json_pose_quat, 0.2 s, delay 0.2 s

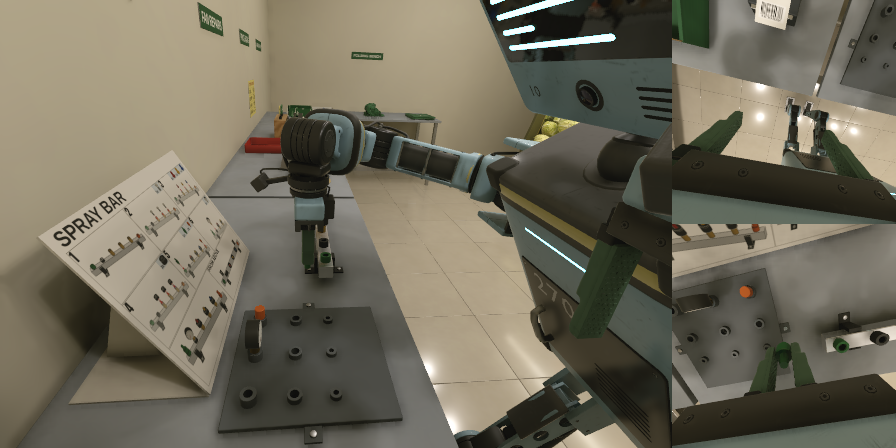R 508 -191 988, 1 0 -100, 1 -100 0, 20. L 316 245 1147, 0 0 -100, 0 -100 0, 110. Base. Camera 521 351 1303, -11 -90 -42, -99 10 4
{"right": {"position": [0.508, -0.191, 0.988], "rotation": [0.002, 1.000, 0.005, 0.003], "gripper": 0.020}, "left": {"position": [0.316, 0.245, 1.147], "rotation": [0.001, -1.000, -0.001, 0.002], "gripper": 0.110}, "base": [0.000, 0.000, 0.000]}

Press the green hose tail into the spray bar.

{"right": {"position": [0.471, -0.281, 0.982], "rotation": [0.001, 1.000, 0.005, -0.001], "gripper": 0.000}}
